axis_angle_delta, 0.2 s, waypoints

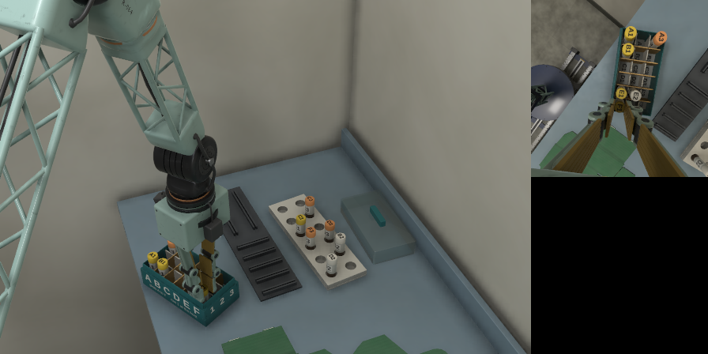R 451 -455 97, 0 0 -100, 49 -87 0, 22. Base. Camera -511 -268 1165, 73 -25 -63, -35 -94 -3

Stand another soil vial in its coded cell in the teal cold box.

position: 0.0 0.0 -0.1; gripper: 3.2
base: 0.0 0.0 0.0
